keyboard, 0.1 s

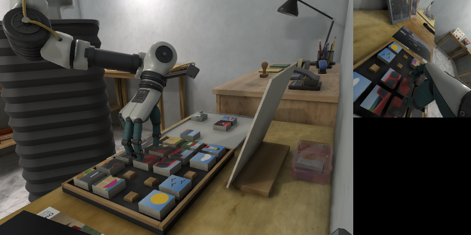R -83 236 537, 1 100 0, -52 1 -85, 54, tips 15 11 124, 24 80 125, 6 80 126, -10 41 58, -21 39 53. Base. Camera 292, -2 29 96, 100 5 0

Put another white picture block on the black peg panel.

> d9 r1 w10 q3 x2 thumb 0 1 0
